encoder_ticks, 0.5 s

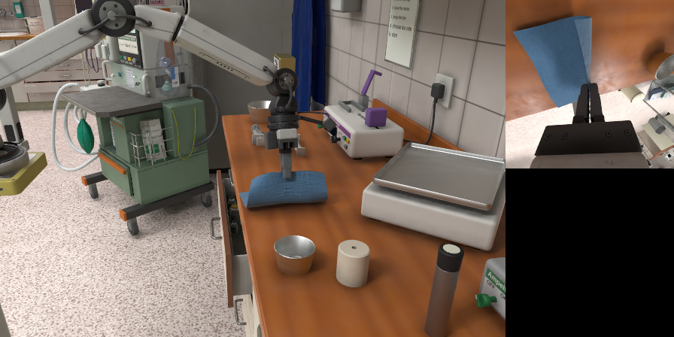R joints -3 58 61 -20 62 8, 712 -26 981, 2 -30 -95, 7 -95 30, 2. Camera 567 -825 1337, 8 92 -39, 100 -10 -2
2015,2710,2739,1825,2755,2138,2

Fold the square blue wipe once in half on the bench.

1931,2760,2722,1587,2828,2331,0
